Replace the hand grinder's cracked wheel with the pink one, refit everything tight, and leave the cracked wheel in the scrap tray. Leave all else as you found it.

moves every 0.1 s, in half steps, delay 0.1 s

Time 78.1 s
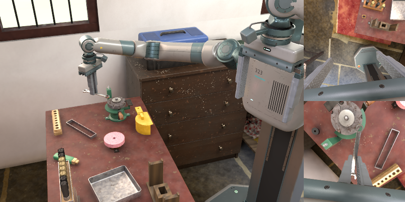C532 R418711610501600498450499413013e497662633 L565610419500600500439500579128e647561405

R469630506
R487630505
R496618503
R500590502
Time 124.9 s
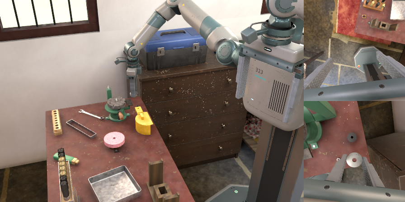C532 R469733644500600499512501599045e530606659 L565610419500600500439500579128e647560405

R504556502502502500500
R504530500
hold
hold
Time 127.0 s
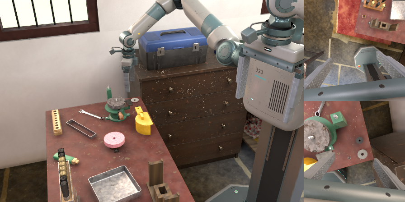C532 R464712633500600501516499599113e531599657 L565610418500600500439500579128e647560405

R442480378500510500500
R444498382500510502500
R451518393500508502500
R465548423
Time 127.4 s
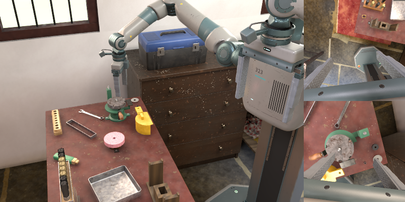C532 R454709614501600501520499598113e521608654 L565610419500600500439500579128e647560405

R481568457498504502500
R494568483
R501552494
R502530498
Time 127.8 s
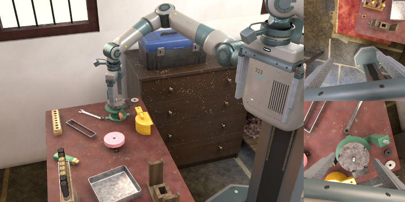C532 R449718605500600500523500597113e514622652 L565610419500600500439500579128e647560405

hold
hold
hold
hold
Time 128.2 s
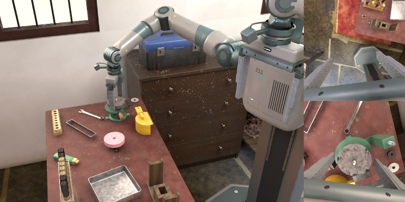C532 R449722605500600500523500597113e513625652 L565610418500600500439500579128e647560405

R504496500500500500460
R504496500500500500460
R504496498500500500460
R502496498500500500490
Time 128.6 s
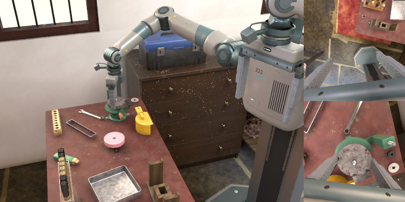C532 R449722605500600500523500597092e513624652 L565610419500600500439500579128e647560405

R502496498500500500490
R502496500500500500490
hold
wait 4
Re502518504
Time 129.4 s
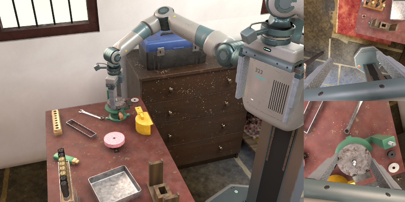C532 R449722605500600500523500597092e513625652 L565610419500600500439500579128e647560405

Re501532506
hold
Re505534509
hold
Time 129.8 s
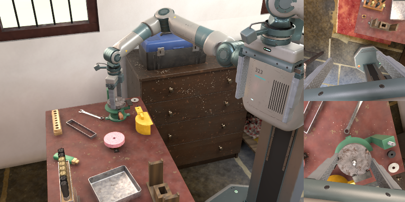C532 R449722605500600500523500597092e514627653 L565610419500600500439500579128e647560405

Re503532506
hold
hold
Re498524502
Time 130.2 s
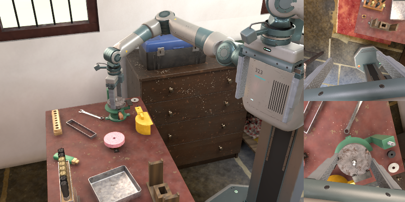C532 R449722605500600500523500597092e514631654 L565610419500600500439500579128e647560405

hold
hold
Re498518502
hold
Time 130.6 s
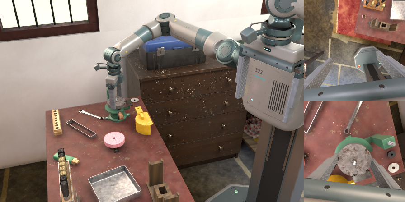C532 R449722605500600500523500597092e515633655 L565610419500600500439500579128e647560405

hold
Re498516502
hold
hold
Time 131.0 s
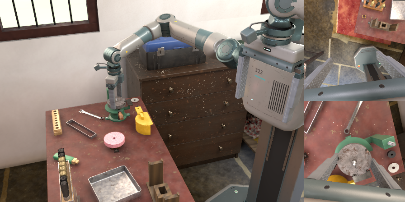C532 R449722605500600500523500597092e515635655 L565610419500600500439500579128e647561405

hold
Re496514498
hold
Re498518500 Le496498500
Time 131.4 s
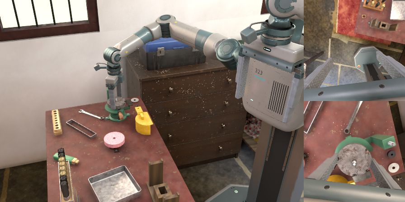C532 R449722605500600500523500597092e515636655 L565610419500600500439500579128e647561405

hold
R504484498
R502462498
R502428496
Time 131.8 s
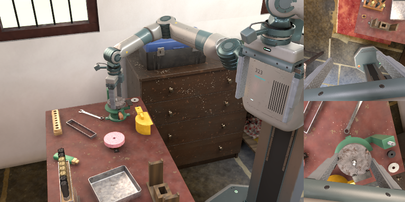C532 R449722605500600500523500597092e515637656 L565610419500600500439500579128e647561405

R503392490
R506386466
R511410429
R511450393
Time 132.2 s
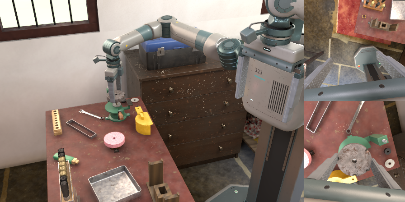C532 R449710603500600500523500597092e516637656 L565610419500600500439500579128e647561405

R514486369e433530441
R513506359500502500500e428530431
R515514357e427530423
R516516355e428528417
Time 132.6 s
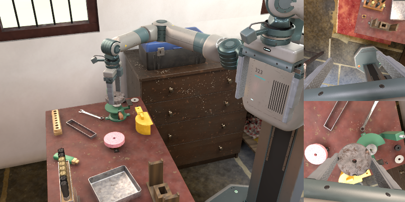C532 R450705585500600500524500597092e507641648 L565610418500600500439500579128e647560405

R516516355
R516516355
R516518355500502500500
R516518355
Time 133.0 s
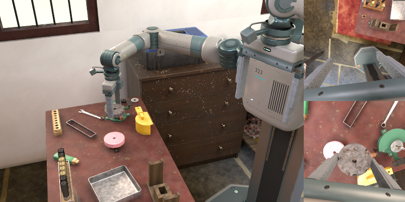C532 R452709562500600500524500597092e496645635 L565610419500600500439500579128e647560405

R518518355
R518518355
R518518355
R516518355498502502500
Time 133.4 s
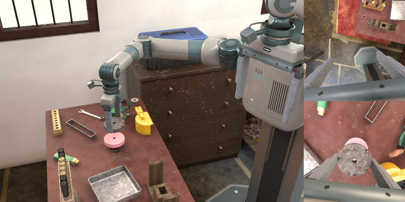C532 R453713539501600500525499597092e486650618 L565610418500600500439500579128e647560405

R516516355
R515516357
R518516355500502500500
R518518355
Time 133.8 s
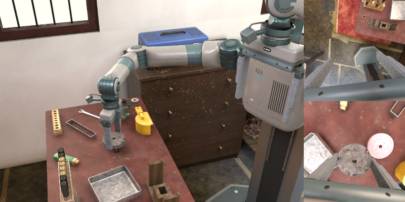C532 R455717517500600500526500597092e480655598 L565610418500600500439500579128e647560405

R518518355
R516518355
R515516357498502502500
R513520377
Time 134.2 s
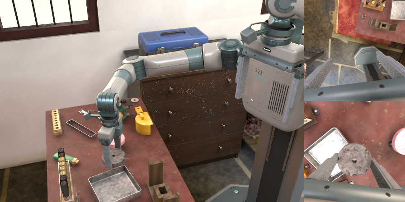C532 R457721494501600501527499596092e477659576 L565610418500600500439500579128e647560405

R511528409
R507530446
hold
hold
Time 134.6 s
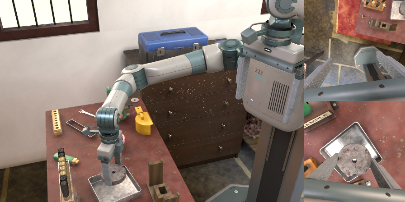C532 R458726477500600500528500596092e478661560 L565610418500600500439500579128e648560405

hold
hold
hold
R502516498
R500538498
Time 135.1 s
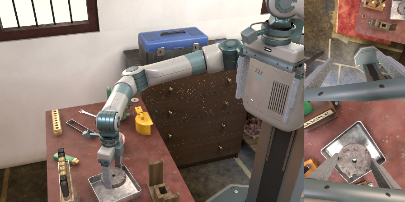C532 R458727476500600500528500596092e478662559 L565610418500600500439500579128e648560405

R500560498
R500568498
R502558500
R502540500
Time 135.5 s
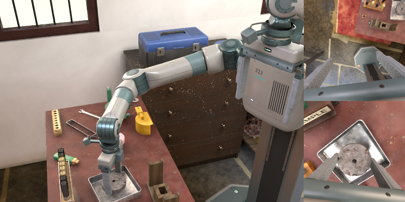C532 R458736475500600500528500596092e479666558 L565610418500600500439500579128e648560405

R502520502
hold
hold
hold
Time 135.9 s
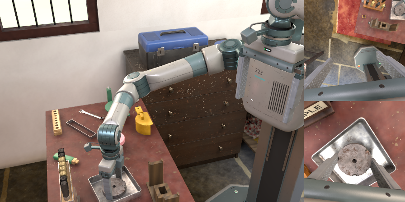C532 R458741475500600500528500596092e480669558 L565610418500600500439500579128e648560405

hold
R502500502502500500515
R502498502
R502496502
R502490502
R502472502
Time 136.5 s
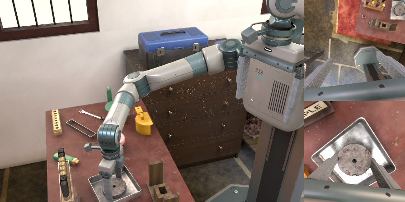C532 R458741475500600500528500596092e480669558 L565610418500600500439500579128e648560405

R502446504500500500521
R501418522
R498404548
R492420586500498500500
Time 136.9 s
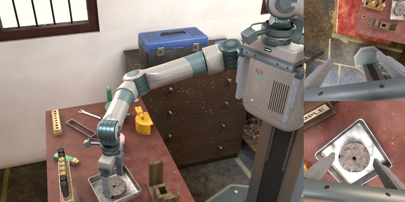C532 R458735476500600500528500596113e479665559 L565610418500600500439500579128e647560405

R488448615
R487476637
R486490645500496498500
R488494650
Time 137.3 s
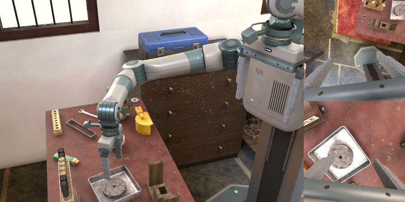C532 R456725491499600500527501596113e477660574 L565610418500600500439500579128e648560405

R486496649
R486496649502498500500
R486498647502498500500
R488498648502496500500
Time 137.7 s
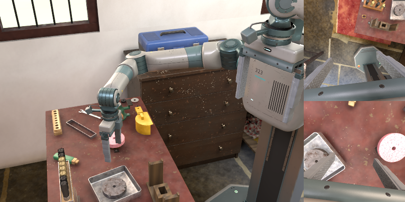C532 R454725515500600499525501597113e480659597 L565610418500600500439500579128e647560405

R487498641
R489500622
R493502594
R497502556
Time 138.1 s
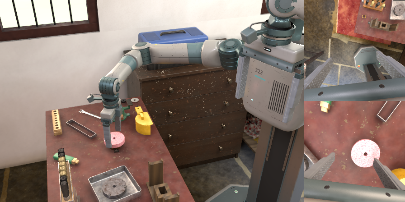C532 R452725537500600500524500597113e486656615 L565610419500600500439500579128e647560405

R501502528
hold
hold
hold
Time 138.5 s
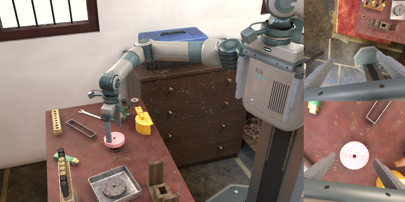C532 R451725544500600500523500597113e488654621 L565610418500600500439500579128e647560405

R502496500
R502498500
R502510500
R502526498e498504496
R502540498
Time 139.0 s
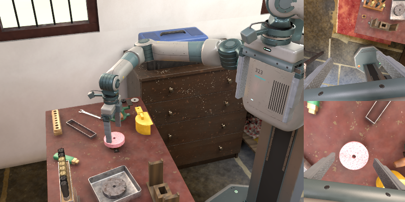C532 R451726544500600500524500597113e488655621 L565610419500600500439500579128e647560405

R502544498
R502538498
R502528500
hold
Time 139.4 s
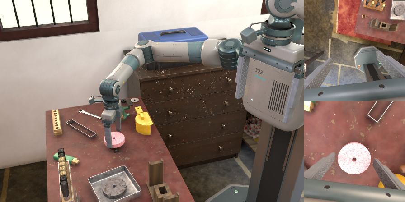C532 R451733544500600500524500597113e488656620 L565610419500600500439500579128e647560405

hold
hold
hold
R502498500500498500460
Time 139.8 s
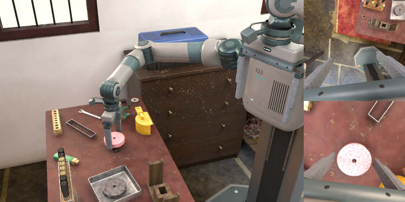C532 R451735544500600500524500597113e488657620 L565610419500600500439500579128e647560405

R502498500500498500460
R504498500500500500460
R504498500500500500490
R504498500500500500490
R502498500500500500490
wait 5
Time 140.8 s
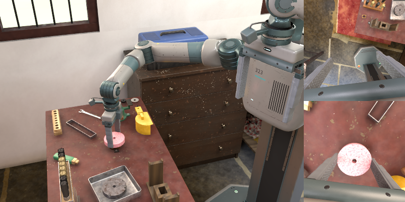C532 R451735544500600500523500597091e488657620 L565610419500600500439500579128e647560405

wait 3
R502474500
R502448502
R500410514
R500386534
R499388570
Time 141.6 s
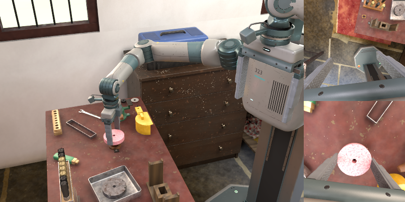C532 R451729545500600500523500597091e488655621 L565610419500600500439500579128e647560405

R497408604
R496428629
R495442638
R495446642
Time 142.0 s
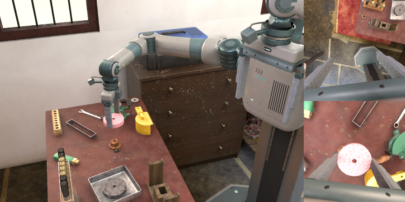C532 R450715558500600500523500597091e494648632 L565610419500600500439500579128e647560405

R496448645
R496448645
R496450645
R495468640
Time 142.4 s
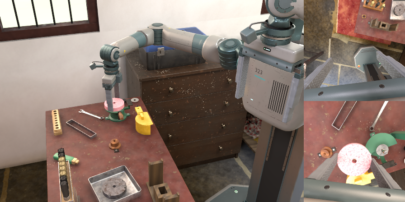C532 R449707581500600500523500597091e505642646 L565610419500600500439500579128e647560405

R496490629
R499520595
R499538556
R501534524
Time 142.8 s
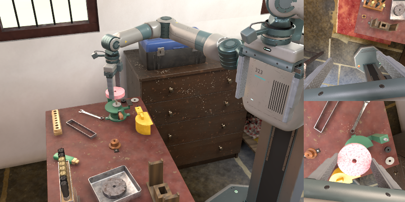C532 R449705602500600500523500597091e515637655 L565610419500600500439500579128e647560405

R501520508
hold
hold
hold
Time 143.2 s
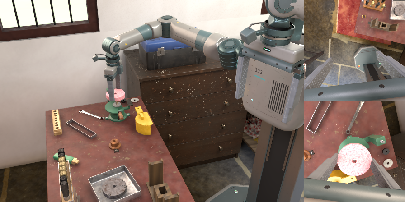C532 R448710605500600500523500597091e516637656 L565610418500600500439500579128e647560405

hold
R504502498
R506508497
R506518497
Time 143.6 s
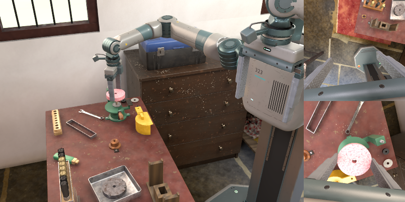C532 R448710605500600500523500597091e516637656 L565610419500600500439500579128e647560405

R504524498
R504528500
R504530500
R504530498
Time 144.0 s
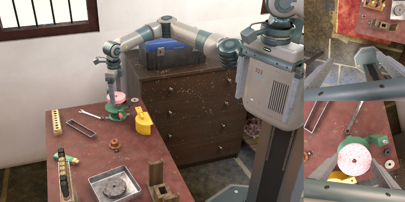C532 R449715605500600500523500597091e516637656 L565610419500600500439500579128e647560405

R504528498
R502524498
R502518500
R502510500
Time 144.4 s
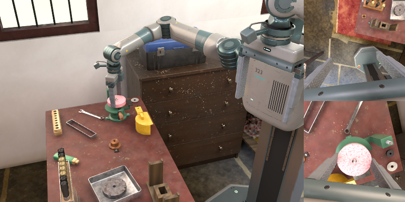C532 R449720605500600500523500597091e515637656 L565610419500600500439500579128e647560405

hold
hold
hold
R504500498500500500515
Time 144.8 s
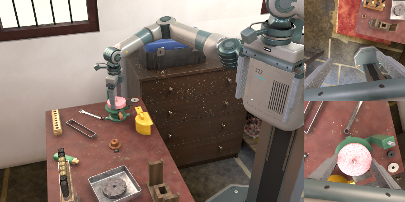C532 R449722605500600500523500597091e515638655 L565610419500600500439500579128e647560405

R504498498
R504496498
R502490500
R502470500
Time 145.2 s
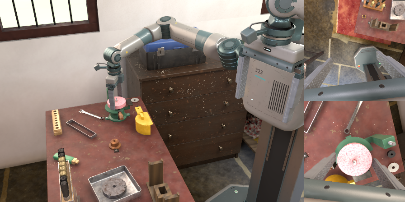C532 R449722604500600500523500597106e515638655 L565610419500600500439500579128e647560405

R505446505500500500460
R517428528500500500460
R533424558500500500462e550478538
R549446593e574470551
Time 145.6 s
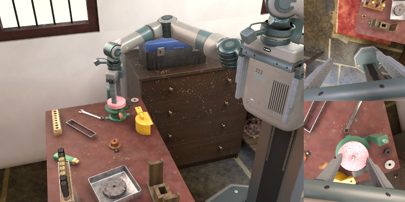C532 R450714606500600500523500597066e517636657 L565610418500600500439500579128e647560405

R561476614e590466557
R569500627e598462556
R569514631e602462553
R567534627e593468544
